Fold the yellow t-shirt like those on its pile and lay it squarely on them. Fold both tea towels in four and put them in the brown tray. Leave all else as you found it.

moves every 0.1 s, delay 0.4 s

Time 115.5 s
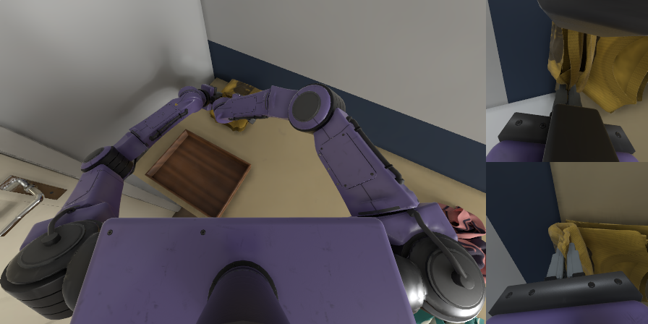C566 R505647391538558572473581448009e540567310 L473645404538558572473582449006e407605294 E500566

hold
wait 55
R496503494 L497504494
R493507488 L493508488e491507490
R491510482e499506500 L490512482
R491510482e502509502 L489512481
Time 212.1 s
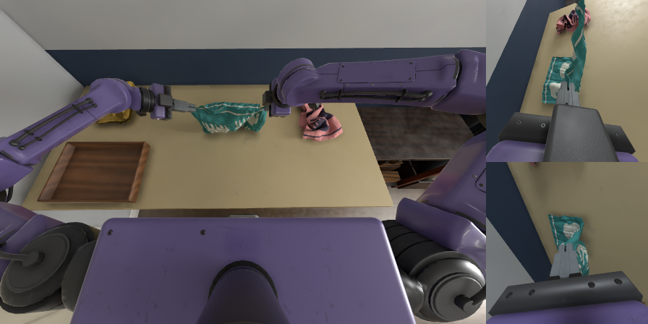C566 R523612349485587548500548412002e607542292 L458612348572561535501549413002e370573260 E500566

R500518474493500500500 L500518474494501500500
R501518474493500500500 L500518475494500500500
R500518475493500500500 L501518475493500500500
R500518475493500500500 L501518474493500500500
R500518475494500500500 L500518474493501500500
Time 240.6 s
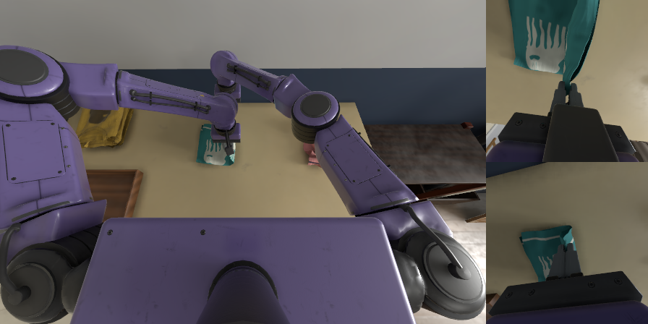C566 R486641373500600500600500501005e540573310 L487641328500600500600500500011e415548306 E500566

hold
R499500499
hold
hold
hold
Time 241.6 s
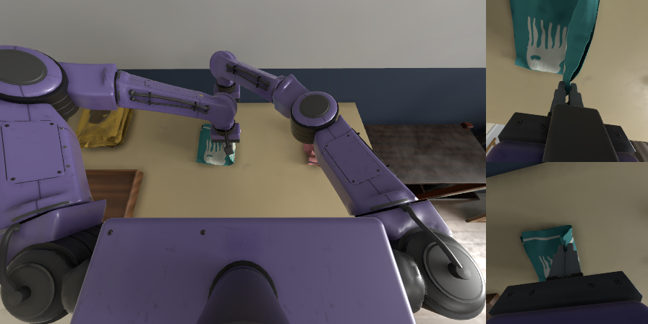C566 R486641373500600500600500501005e540573310 L486641328500600500600500500011e415548306 E500566

R503500500500501500500 L502500500 B500500506
R504500500 L503500500500501500500 B500500508
R506499500 L504500500 B500500509
R508499500500502500500 L505500500500502500500 B501500511
R510499500 L507500500500502500500 B501500512
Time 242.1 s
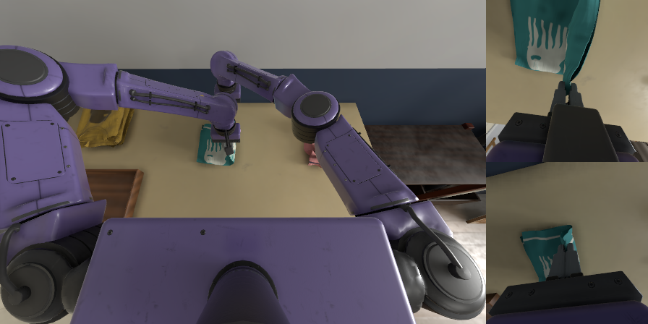C566 R486641373500600500600500501005e540573310 L487641328500600500600500500011e416548306 E500566

R512500501500503500500 L508500500500502500500 B501500514
R513500501e515500504 L510500500500503500500 B500500515
R515500500500503499500 L511499500 B500500516
R517500499500503499500 L512499500500503500500 B500500517
R519500500500504499500 L513499500501503500500 B501500519
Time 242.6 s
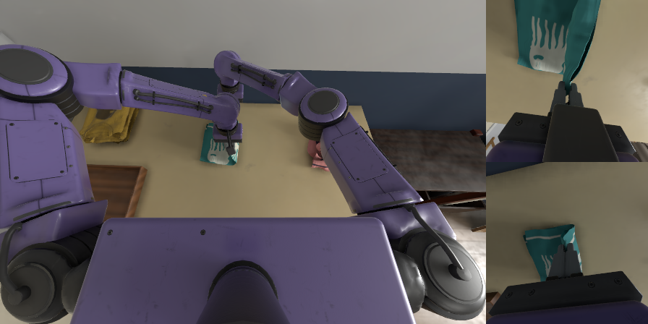C566 R490641373500600500600500498005e545572311 L489641328500600500600500498011e418548307 E500566

R521500500500504500500 L514500500500504500500 B501500520
R521500500500504500500 L515501500500504500500 B501500521
R523500499500504500500 L516501500500505500500e511505504 B500500522
R524499498500505500500 L517500499500505499500e512506504 B500500523
R526500498499505500500 L518499499500505499500e513506504 B500500524
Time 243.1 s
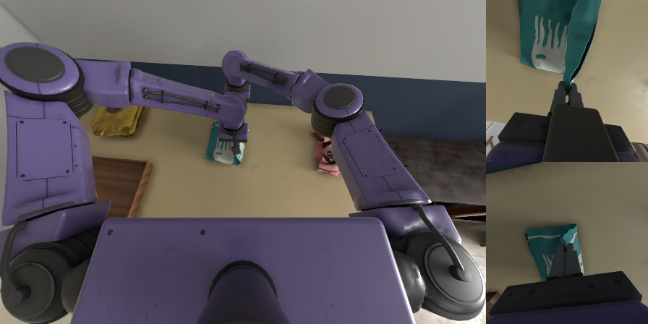C566 R497641373500600500600500493005e553570313 L494641329500600500600500493011e422548308 E500566

R527499498499505500500 L519499499500505500500e515504504 B501500524
R528500498499505500500 L520500499500505500500 B501500525
R529500498500505500500e528497498 L520501499500506500500 B501500526
R530500497500506500500 L521500499501506499500 B501500526
R530500495500506499500 L521499498501506500500 B501500526
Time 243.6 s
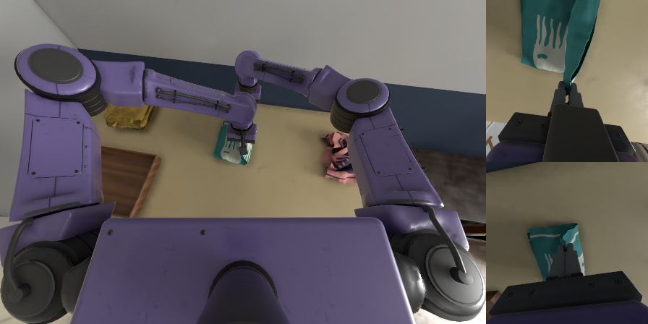C566 R508641373500600500599500486005e565567314 L502640329500600500599500486011e428550310 E500566

R531500495500506499500 L522499497500506500500 B501500526
R531500494500506499500 L522500496500506500500 B501500527
R531499494500506500500 L522500496500506500500e518507502 B501500527
R531500493499506500500 L522500496500506500500 B501500527
R531500493499506500500e527499491 L522500495500506500500 B500500527
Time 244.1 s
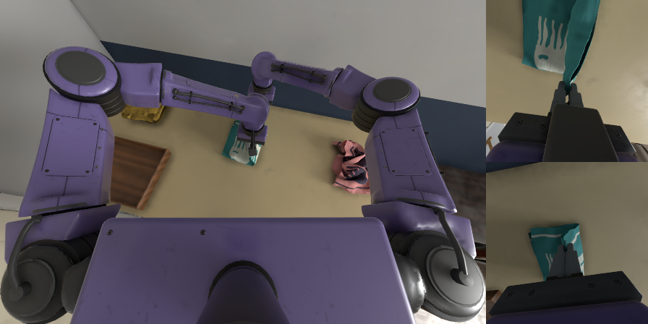C566 R519641372500600500598500478005e575566312 L510641328500600500598500478011e435551311 E500566

R531500492499506500500 L522500495500506499500 B500500526
R531500491500506500500 L522500494500506499500 B501500526
R531499491500506500500 L522499494500506500500 B501500525
R530500491500506499500 L521500495500506500500 B501500525
R529500491499506499500 L520500494500506500500 B500500524
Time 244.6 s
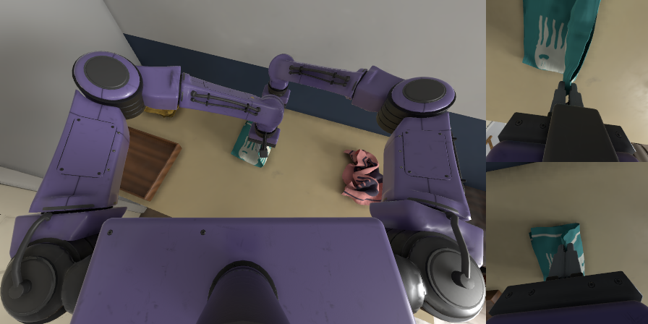C566 R533641369500600500595500470005e587564309 L519641326500600500595500469011e443554312 E500566

R528499490500506499500 L520500493500505500500e516505498 B501500523
R528500490500505500500 L519500493501505500500e516506498 B501500522
R527500489500505500500 L519500494501505500500 B501500522
R526500490499505500500 L519500494500506500500 B500500521
R524500490499505500500e519501486 L518499493500505499500 B500500519
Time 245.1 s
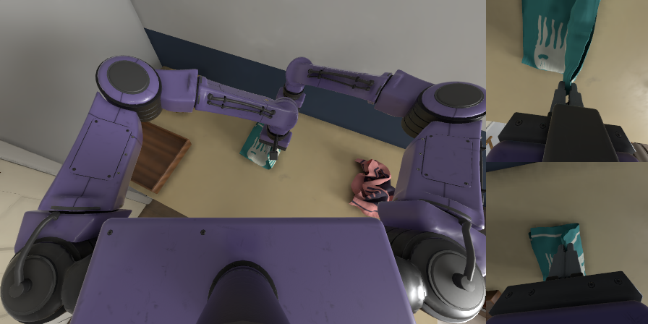C566 R546641365500600500592500461005e598562304 L528641324500600500592500461011e451555311 E500566

R523500489500505500500e518503487 L516499493500505499500 B501500518
R522500489500505500500 L515500493500505500500 B501500517
R521500491500504499500 L514500494500504500500 B501500516
R519500492499504499500 L514501494500504500500 B500500514
R517500491500503499500 L513500494500503500500 B500500513
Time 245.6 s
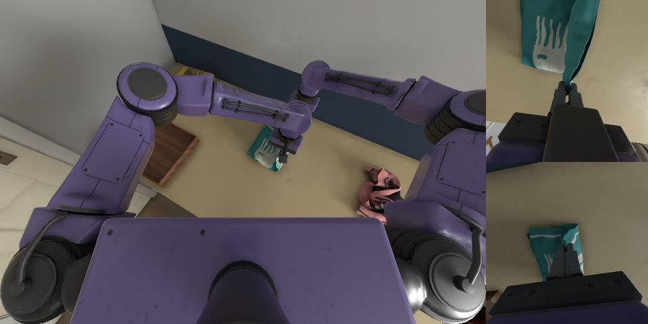C566 R557641361500600500589500454005e607561298 L536641321500600500589500454011e458557310 E500566

R516500491500504500500 L511500494500504500500e510505497 B500500511
R514499492500503500500 L510499494500503500500e508507498 B500500509
R513499493500503500500 L509499495500503500500e507505498 B500500508
R511500494 L508499496500502500500 B500500507
R509500495500502500500 L506500497500502500500 B501500505
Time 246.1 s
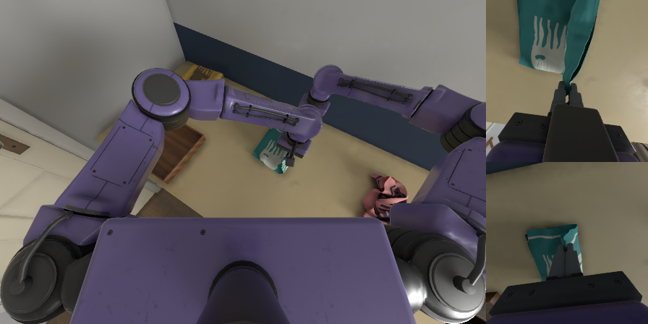C566 R565641357500600500586500449005e613562293 L542641318500600500586500449011e464559308 E500566

R508500496 L505501497 B500500503
R506500496499502500500 L504500498500501500500
R505500497 L504500498500501500500
R504500497
L502500499
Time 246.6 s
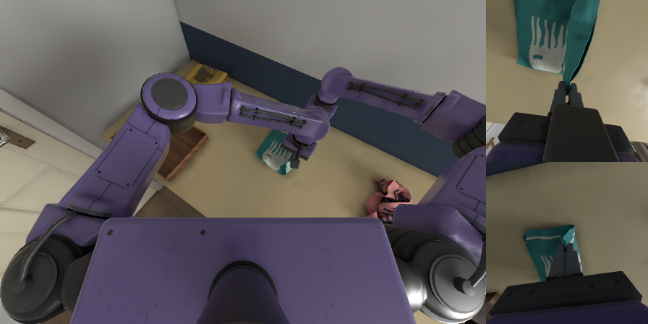C566 R571641354500600501584500445005e617562288 L546641316500600500583500445011e467560307 E500566

R501500499
hold
hold
R491501506499500498500 L491502506499500498500
R483503513498500496500 L483504512498500496500
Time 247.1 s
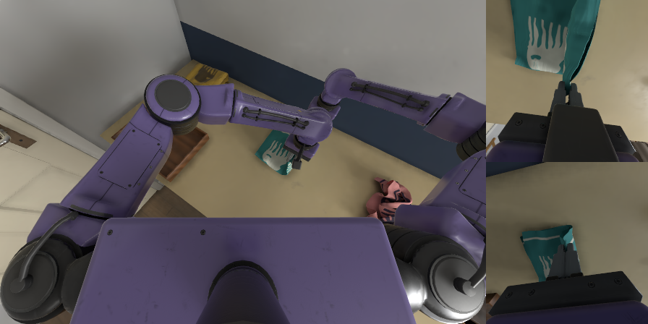C566 R572641353500600500583500444005e618562287 L548641316500600500583500444011e468561307 E500566

R475505518497500494500 L475505518496500495500
R473506520496501494500 L473506520496501494500
R473509519496501494500 L473509519496500494500e465510510
R476513517497500494500 L475513517496500494500e468515509
R477515516497500494500 L477516516496500495500e471518507
R477517516497500495500 L477516516496500495500
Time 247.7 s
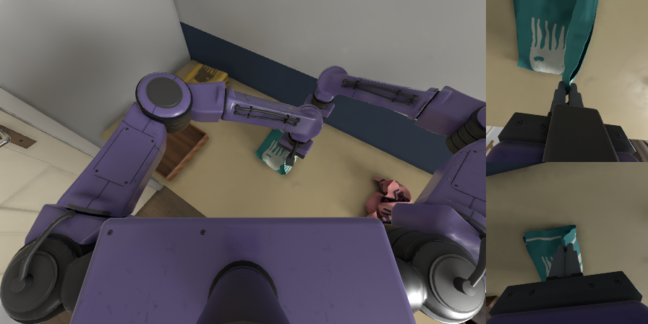C566 R567642357504600497583495444005e610561296 L542642320504600497583495444011e459561310 E500566

R477518515497500495500 L478518515496500495500
R480520514496500494500 L480520514497500495500
R482521512496500494500 L481521513497500495500
R483522513496500494500 L482523513497500494500
R483526512496500494500 L482525513496500493500e479526499
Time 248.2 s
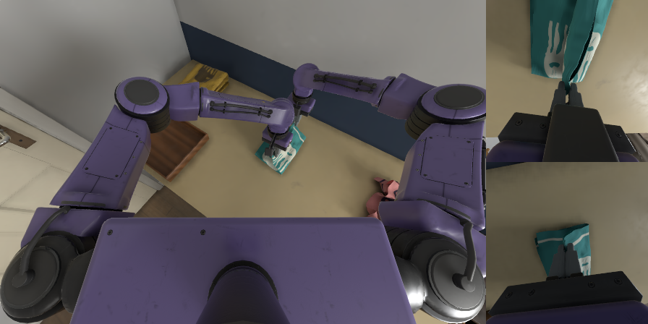C566 R556648365512599491582485444005e593564307 L532648327513599491582485445011e446568313 E500566

R483527512496500493500 L483527512495500493500
R487521508 L488521508
L494511504498500497500
R499502501
hold
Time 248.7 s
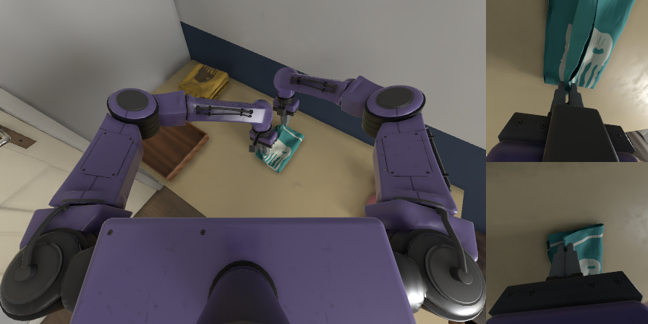C566 R549657370520597486580475445005e579571312 L524656333520597487580476445011e439574313 E500566

hold
hold
hold
R500500501 L500500500
R501500501 L502500500
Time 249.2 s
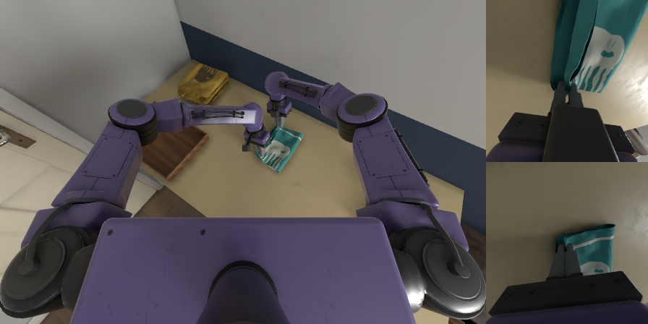C566 R546662372524596484579471446005e570577313 L521662335525595483579470446011e436580312 E500566

hold
hold
hold
hold
R499505500499500498500 L499504500498500498500
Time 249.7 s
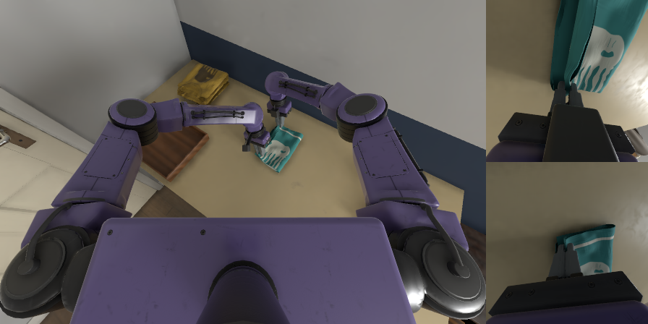C566 R547662372524596484579471446005e570577313 L522662335525595483579470446011e436580312 E500566

R499509501498500497510 L498507501497500496510
R498510501498500497506 L497508502497500496503
R498505502499500498507 L497504503499500497511
R498502501
R498499501 L498499501
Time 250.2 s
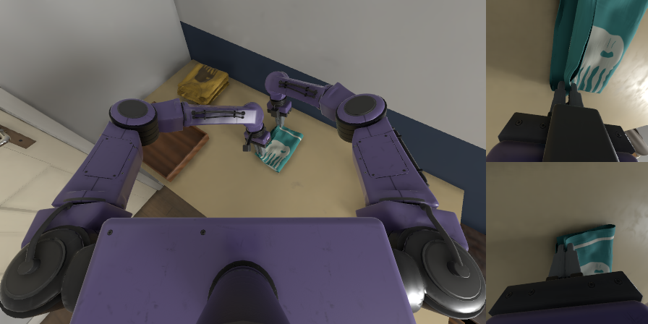C566 R546663372525595483579470446010e567578313 L522662335525595482579469446011e436581312 E500566

R495496503501500502500 L494496503
R490492506503500504500 L489493506
R487490509504500505500 L485490509
R486488508504500506500 L484488509500499501504
R491481504505500508503e524485500 L486481505502499504500e490487500
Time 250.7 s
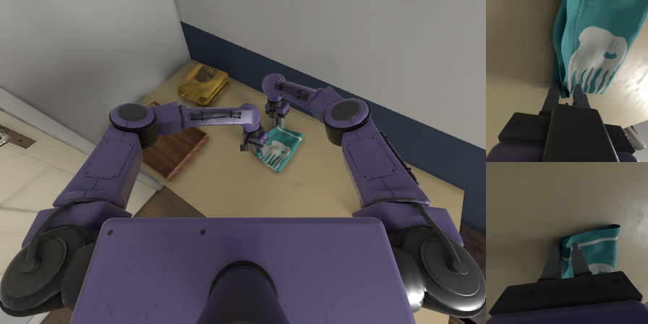C566 R546665373527595482578467447022e564580313 L521664335529594481577465447028e435583312 E500566

R496472500508500511504 L488474501504500507504
R501466496509500513500 L490468498506500510500
R502466494509500514500 L491468497507500510500
R501475495506500510500 L494477497505500507500
hold
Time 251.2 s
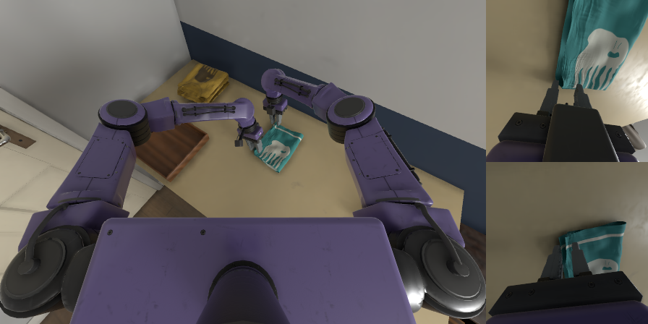C566 R541660375520597486580476445025e566577313 L515660338528594481578467447032e431579312 E500566

L498497500
hold
hold
hold
hold
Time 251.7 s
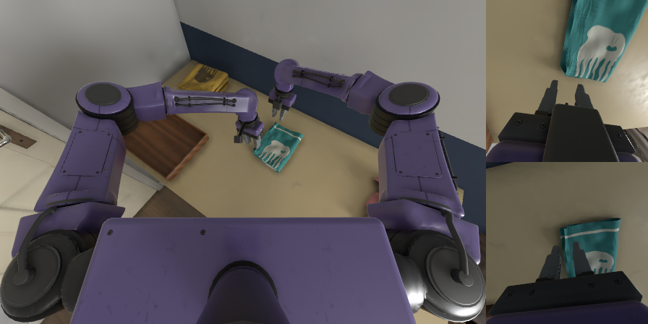C566 R541649374504600498583495444026e584567311 L512649338517598489581480445036e429569313 E500566

R501500499 L501500499
R501500499 L501500499
hold
hold
hold
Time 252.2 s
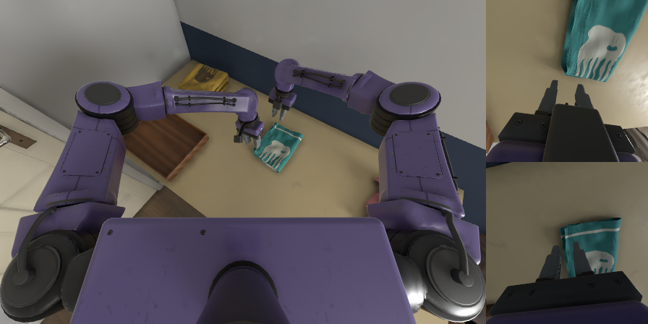C566 R541649374504600497583495444026e584567310 L512649338517598489581480445036e429569312 E500566

R500500500
hold
R503498497501502500500 L502500499501503500500
R510494491502506501500 L504501497502510501500e506505501
R516490485503510501503 L507503495504517501500
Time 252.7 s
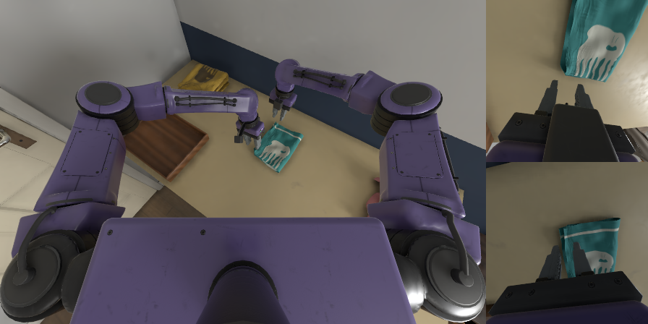C566 R541649374504600497583495444026e585567310 L512649337517598489581480445036e430568312 E500566

R520487481503513502500 L508504494504521501500
R520487480503513502500 L509503494505522501503
R520487479502513502500 L508503495505522501500
R519488480502513502500e531490481 L508503495505523501500e508506502
R520487480502514502500e529491480 L508504495504522500500
R520487480503514502503e529492478 L509504495504522500500
